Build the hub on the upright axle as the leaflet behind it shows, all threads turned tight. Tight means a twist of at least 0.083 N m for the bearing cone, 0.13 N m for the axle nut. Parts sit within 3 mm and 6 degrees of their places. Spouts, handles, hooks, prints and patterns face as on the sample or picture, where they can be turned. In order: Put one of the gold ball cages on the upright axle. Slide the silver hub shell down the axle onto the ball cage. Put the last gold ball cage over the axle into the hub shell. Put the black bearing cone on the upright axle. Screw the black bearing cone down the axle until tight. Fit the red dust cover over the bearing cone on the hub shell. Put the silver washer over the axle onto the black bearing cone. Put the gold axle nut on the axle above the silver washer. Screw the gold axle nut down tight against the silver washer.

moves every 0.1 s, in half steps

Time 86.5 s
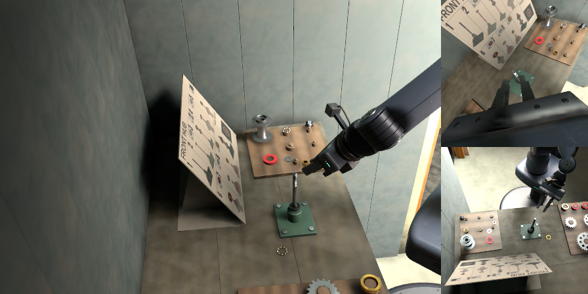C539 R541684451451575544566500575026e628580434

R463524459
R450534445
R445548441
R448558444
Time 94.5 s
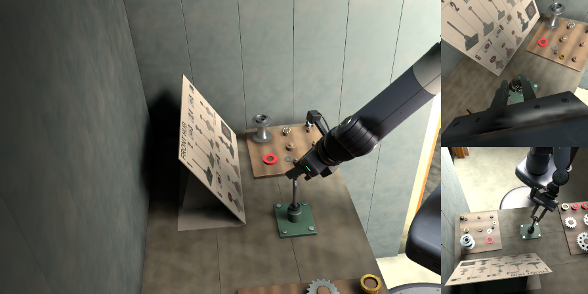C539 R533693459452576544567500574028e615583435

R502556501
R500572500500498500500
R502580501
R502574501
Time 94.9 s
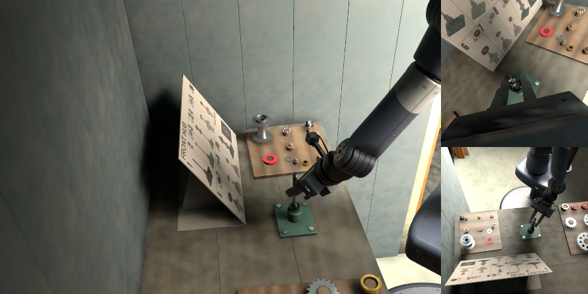C539 R533709459451576544566499575028e601588434

R502554501
R502536501
R502522501
R502516501
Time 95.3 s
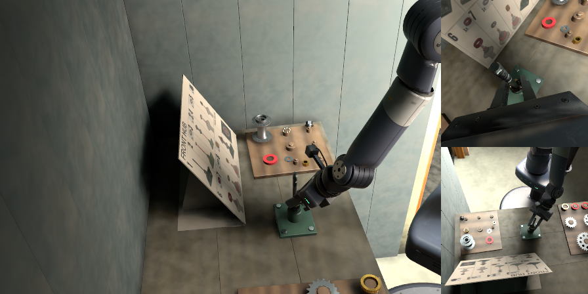C539 R533717459451576544566500575028e591593434

R502508501
R502502501
hold
hold
R502498501499500502511
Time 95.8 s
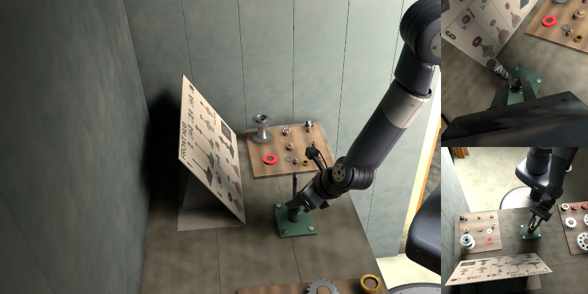C539 R533718459451576544566500575028e590594434

hold
R501498503500500500500
hold
hold
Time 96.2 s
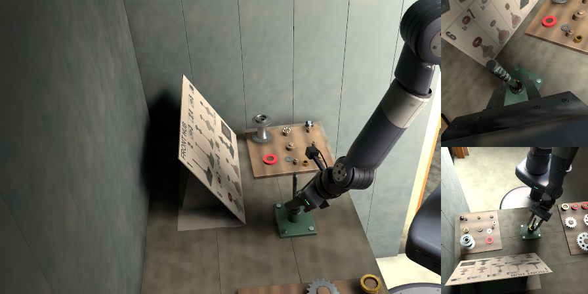C539 R533718459451575544566500575039e590594434

hold
R502484501
R502466501
R502444501
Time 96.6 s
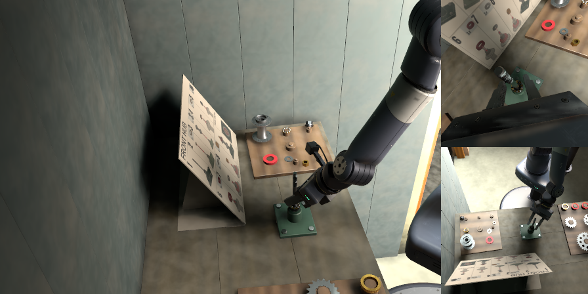C539 R533713459451576544566500575039e594592434

R502426501
R502416501
R502412501
R501414503
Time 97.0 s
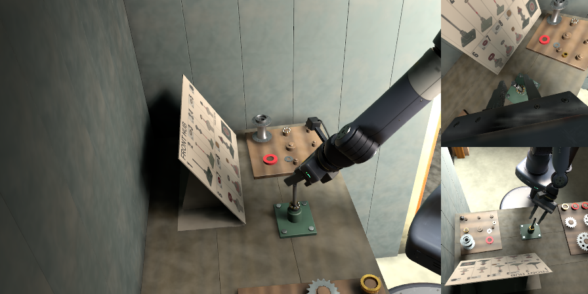C539 R533694459451575543566500575039e611584435

R501420509500502500511
R496448545502508501500
R490480581502516501500
R485502600502518501500
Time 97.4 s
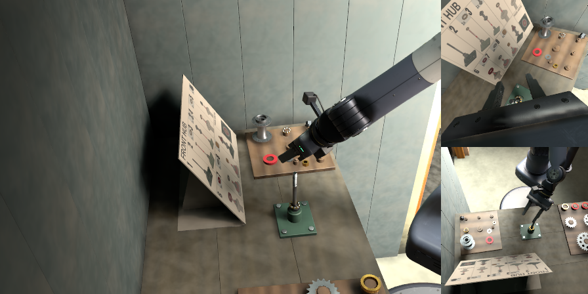C539 R531685471454575548572500569050e619582437

R485512602502518501500
R486516605502520501500
R487518603503520503500
R487516603503520503500
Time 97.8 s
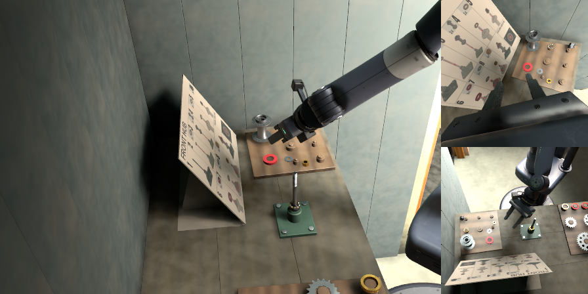C539 R528689493461574555581500558050e609585444

R487516603502520501500
R487516603502518501500
R487516603504518501500
R487516601503520503500
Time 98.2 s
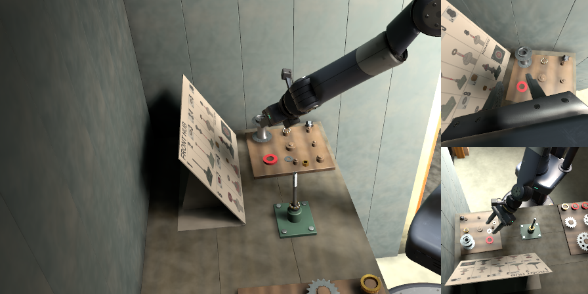C539 R524693516469573561589500546050e599591454

R487516601503520503500
R489516603504520501500
R487518601502518501500
R489520589502516501500
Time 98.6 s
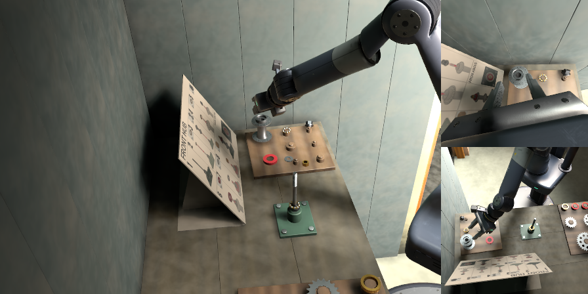C539 R521697538477572566595500533050e591599465

R491522575504514501500
R495526544502510501500
R499526516
R501516503
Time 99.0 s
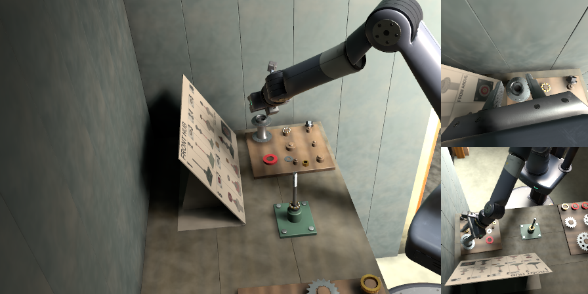C539 R520703547482571567596500527050e586606471

hold
hold
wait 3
R503498497
hold
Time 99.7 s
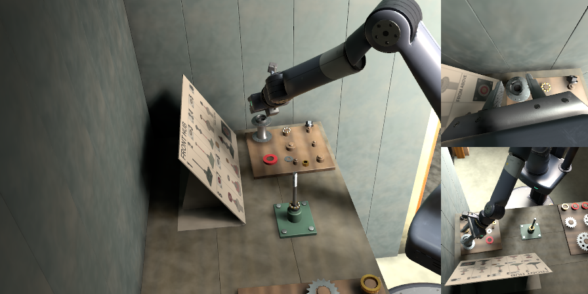C539 R520703547481571568596500527050e585607471

hold
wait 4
R500510500
R498520499
R500524500
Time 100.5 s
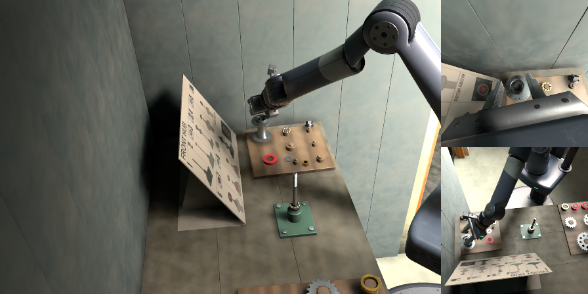C539 R520705547481571568596500527050e584608472

R502522501
R502520501
R502518501
hold
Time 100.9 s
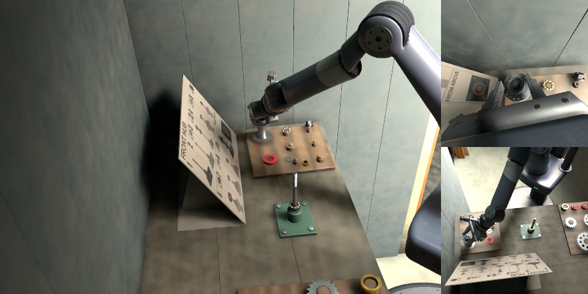C539 R519710547481571568596500527050e582611473

R503500499
hold
R503498499500500500481
hold
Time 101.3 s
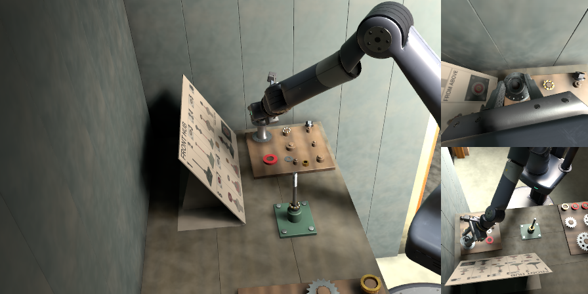C539 R520711547481571568596500527039e582611473

hold
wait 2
R502498501499500502494
hold
hold
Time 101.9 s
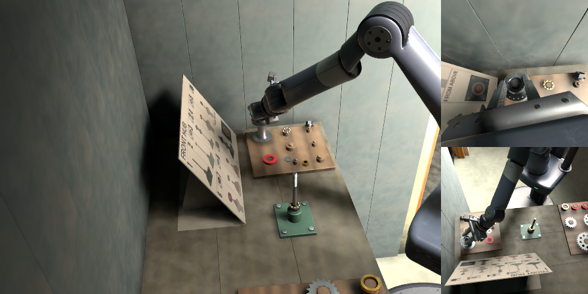C539 R520711547481571567596500527037e582611473

R501486498502500501500
R501470498
R503452499
R503440497
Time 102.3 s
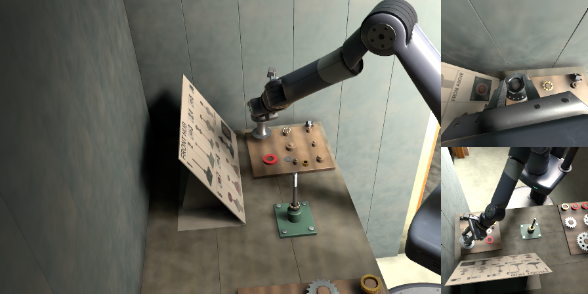C539 R519705546481571568596500527037e584608472

R506426481500498500500
R509422459500494500500
R512434435500488500500
R514450416502482501500
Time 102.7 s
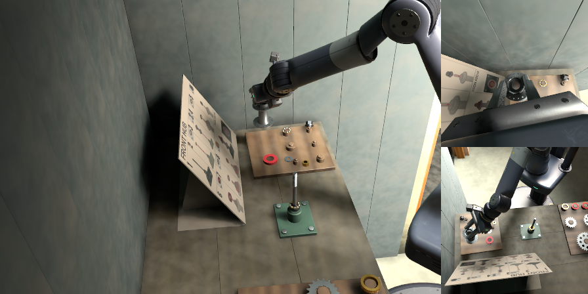C539 R521690538478571566595500532037e592598464

R514460408502480501500
R515464404500482500500
R518466403500482500500
R517466405500482500500
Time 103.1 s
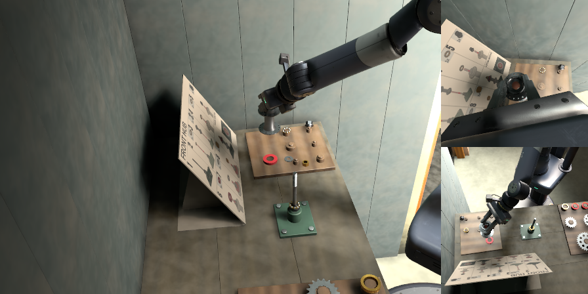C539 R524682517468571563589500545037e603589452

R515466404500482500500
R516466402500482500500
R517466405500482500500
R515464404500482500500
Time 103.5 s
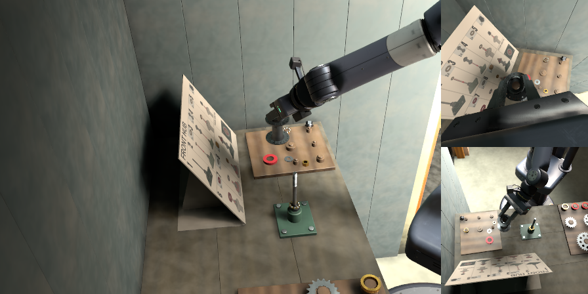C539 R527675496460571558582499557037e616583443

R515466404497482501500
R515466404498482499500
R515466404500482500500
R515468406500482500500
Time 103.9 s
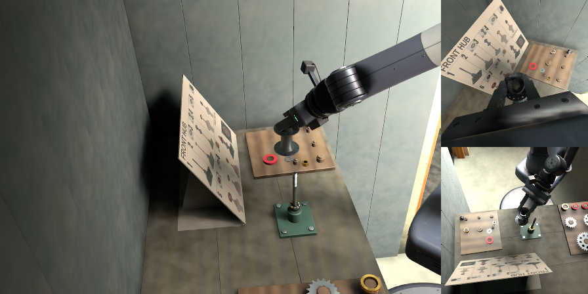C539 R530668474453571552574500568037e629580437

R514474414499484502500
R512486428499486502500
R507504458500492500500
R503520484
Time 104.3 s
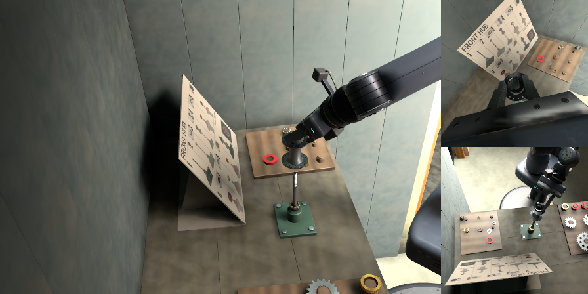C539 R533665459448571547567500574037e635579435

R501518496500498500500
hold
hold
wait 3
R501498503
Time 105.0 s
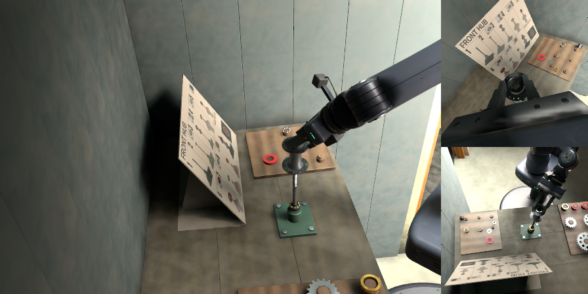C539 R533668459447571547566500575037e634579435

R499498504
hold
hold
hold
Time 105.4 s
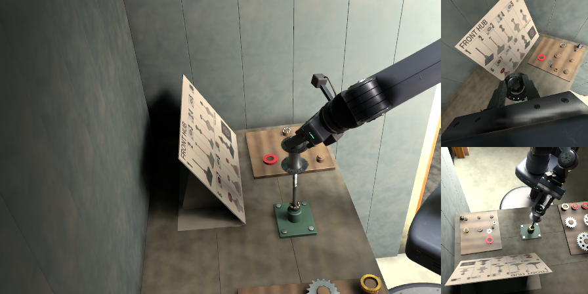C539 R532668459447571547566500575037e634579435

R504508499
R506522500
R504530499
R502536501
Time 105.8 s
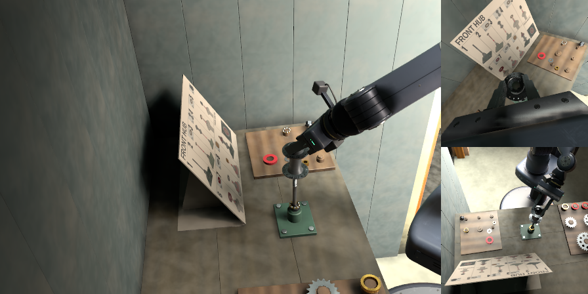C539 R533673459447571547566500575037e631579435

R502550501
R502564501
R500570500
R503570499
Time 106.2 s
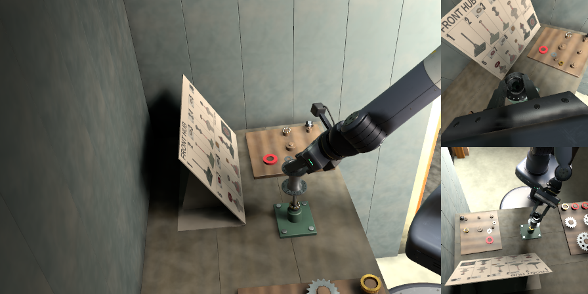C539 R533688459447571547566500575037e620581435

R504564499
R502552501
R502536501
R504522501
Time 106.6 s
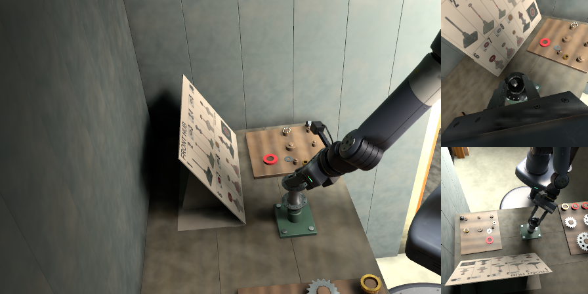C539 R533698459447571547566500575037e609585434

R504510501
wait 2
R502496501
hold
R502500501
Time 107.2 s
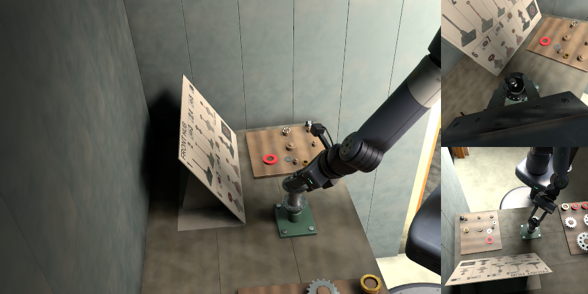C539 R533699459447571547566500575037e607585434

R502504501
R502506501
R502506501
R502498501
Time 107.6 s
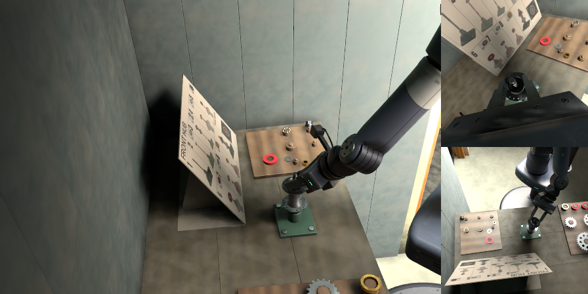C539 R533700459447571547566500575037e606586434

hold
hold
hold
hold
hold
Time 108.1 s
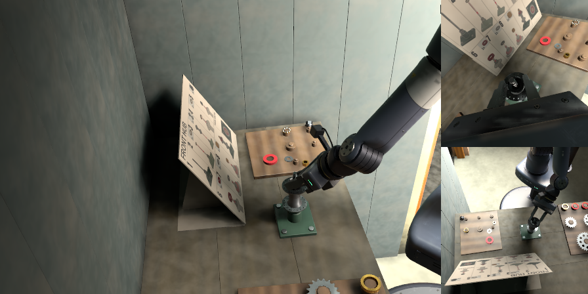C539 R533700459447571547566500575037e606586434

R502498501500500500513
hold
hold
hold
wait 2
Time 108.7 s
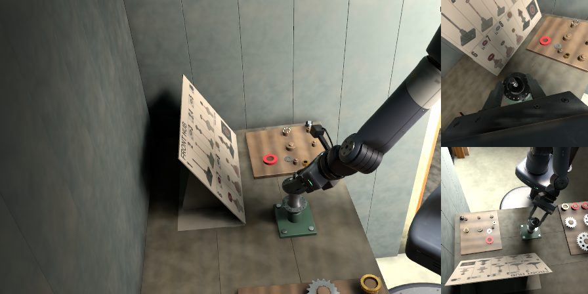C539 R533700459447571547566500575050e607585434

R502482501
R502462501
R503436503
R505424512500502500492
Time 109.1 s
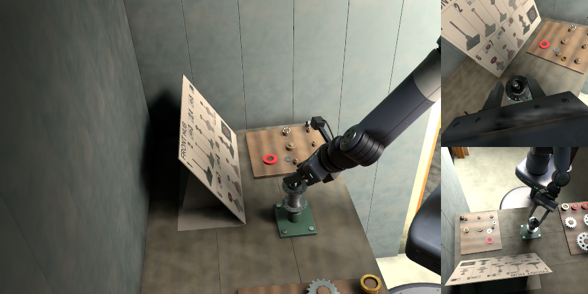C539 R533692459447571547566500575050e614583434

R506454548500510500500
R506496588498518499500
R508524609498522499500
R508532607500524500500
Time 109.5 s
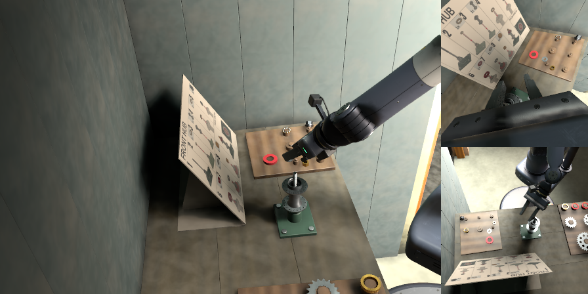C539 R534689475453572552574500567042e616582438

R510536608500524500500
R511536606500522500500
R510536608502522501500
R510536608502524501500
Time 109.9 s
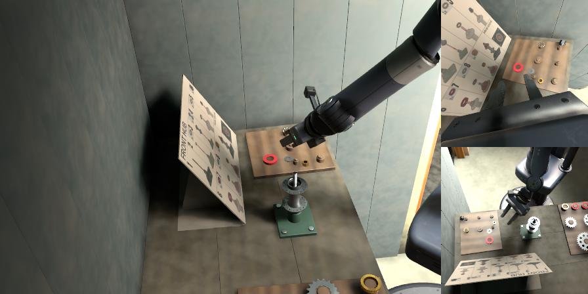C539 R536697498463572559585500553042e606587447

R511534606500524500500
R510534604500522500500
R510536608500524500500
R511536606500524500500
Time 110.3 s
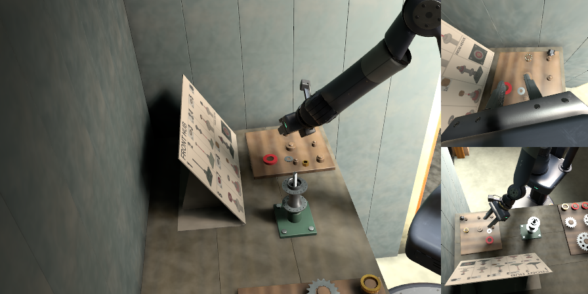C539 R538705522474572564593500537042e597594460

R511536606500522500500
R510534602500522500500
R511536593500522500500
R508536580500518500500
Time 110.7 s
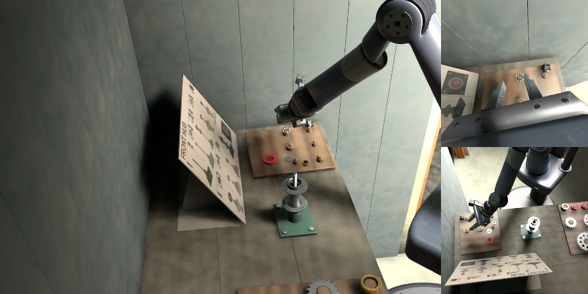C539 R540713544486573567598500521042e590604473

R506536548500510500500
R503532518
R501520503
R500504500502500501500
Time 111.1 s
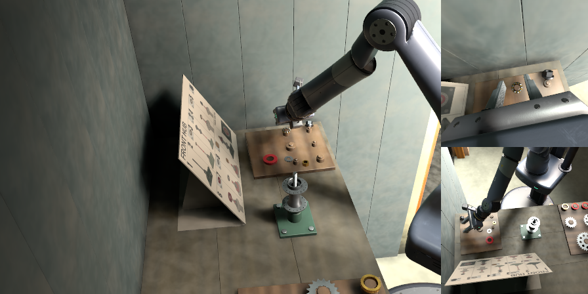C539 R540720551489573568599500517042e587610479

R501498498
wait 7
R503498499
hold
R503498499
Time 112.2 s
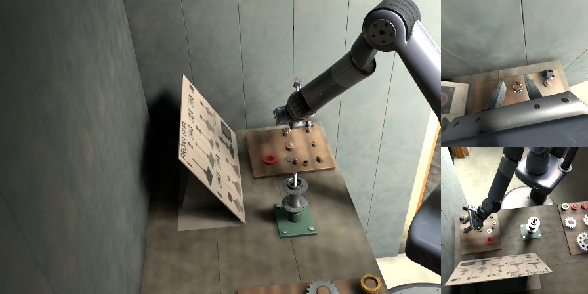C539 R540720550489572568599500517042e587610478

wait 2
R501510498
R500522500
R500526500
R500522500
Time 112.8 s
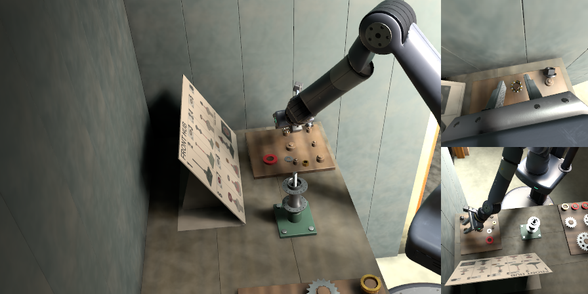C539 R540724550489572568599500517042e585612480

R500520500
R502516501
R503510499
hold
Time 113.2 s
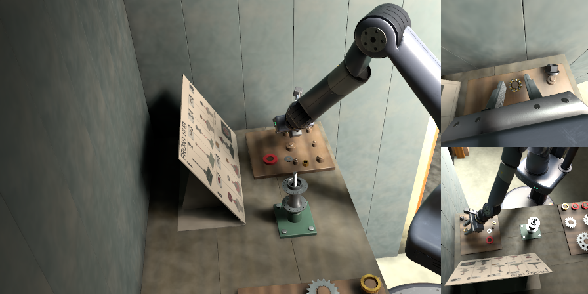C539 R540727551489572568599500517042e584615481

hold
R503498499500500500483
hold
hold
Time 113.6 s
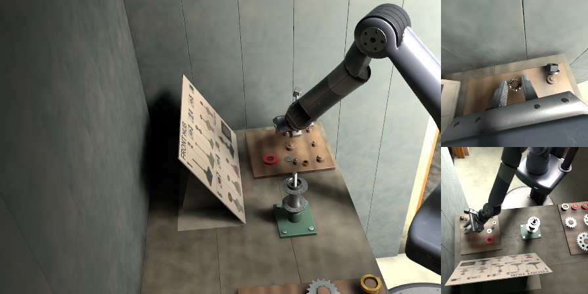C539 R540728550489572568599500517029e584615481

hold
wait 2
R502484501
R502466501
R502450494
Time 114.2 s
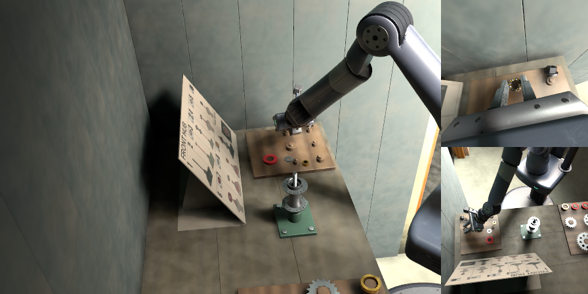C539 R540724551489572568599500517028e585613480

R501440484
R498442451500490500500
R497450417500480500500
R494456400500478500500
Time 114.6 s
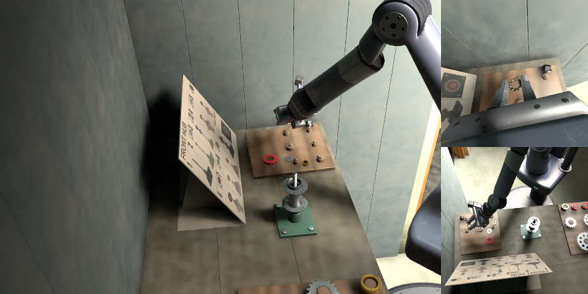C539 R539712540484572567597500524028e591602471

R493460395500478500500
R492462397500478500500
R493462395498478499500
R495464396498478499500
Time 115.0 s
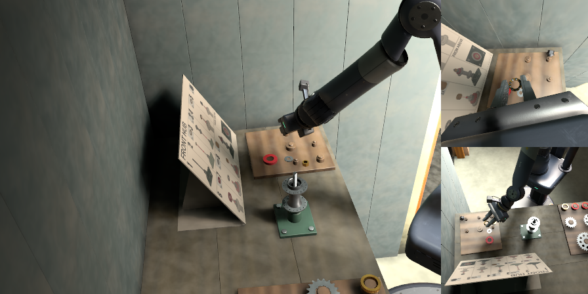C539 R537704517473572564592500540028e597593457

R494464393500476500500
R493464395500478500500
R493464395498478499500
R493462395498478499500
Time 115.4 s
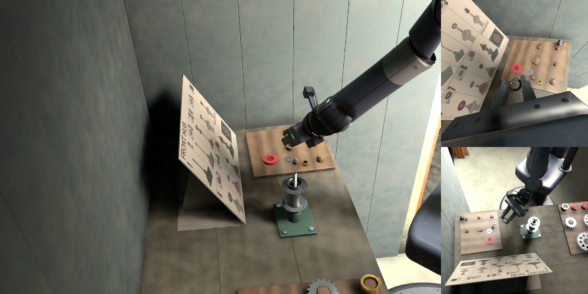C539 R535696494462572558584499555028e607586445

R493462395499478502500
R493464395499478502500
R494466398498476499500
R494470404498478499500
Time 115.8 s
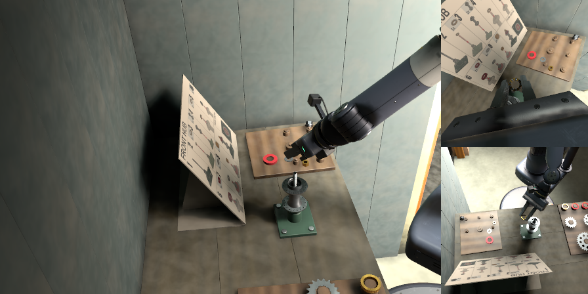C539 R534688471453572550573500569028e618582437

R494480419500482500500
R495502450500488500500
R498522480
R499518496
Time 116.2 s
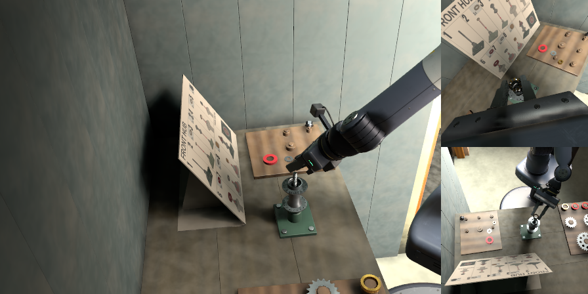C539 R533688459449572546566500575028e619582435

hold
R502500501
hold
R502502501
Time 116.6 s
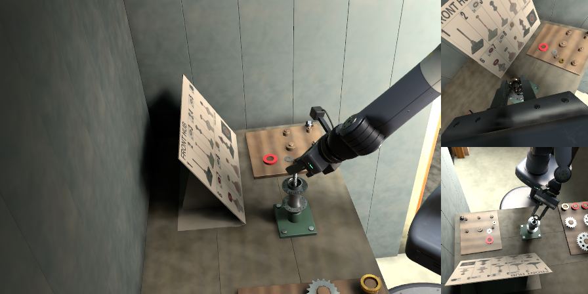C539 R533688458448572546566500575028e618582435

R501510503
R501518503
R502526501
R502530501
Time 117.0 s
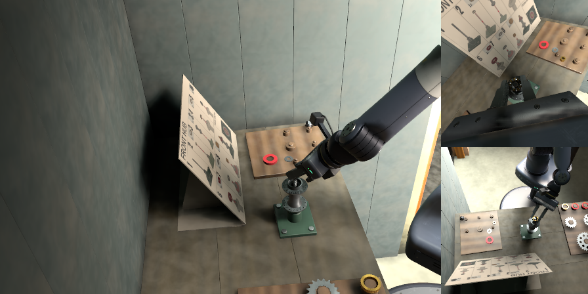C539 R533693459449572546566500575028e615583434

R502528501
R502520501
R502516501
R501512503
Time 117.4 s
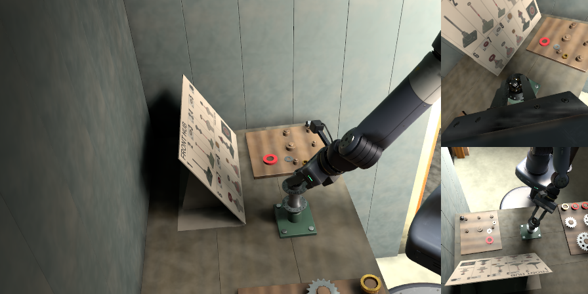C539 R533698459448572546566500575028e610584434

R501506503
hold
hold
R502498501500500500510
R502498501500500500509
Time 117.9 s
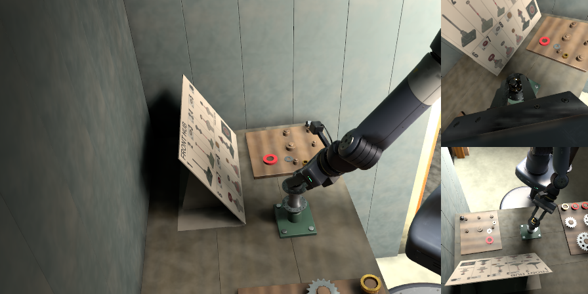C539 R533698459449572546566500575031e609585434

hold
R502500501
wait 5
R501500503
hold
hold
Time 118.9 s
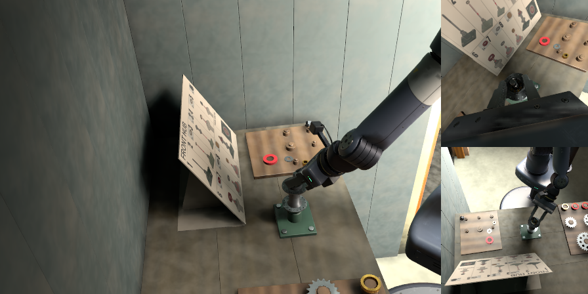C539 R533698459448572546566500575037e609585434

R501482503
R501462503
R503440509
R506428521500502500495
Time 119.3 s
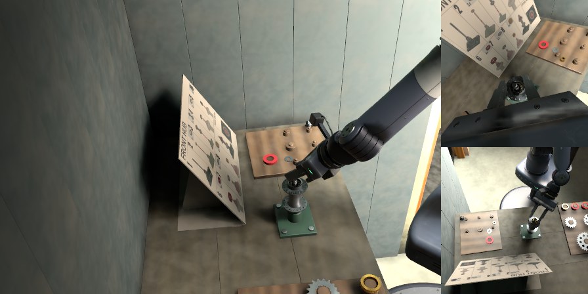C539 R533691460448572546566500575037e616582435

R512460543501516496500
R516500568502530492500
R517522585501536490500
R521528593501536490500
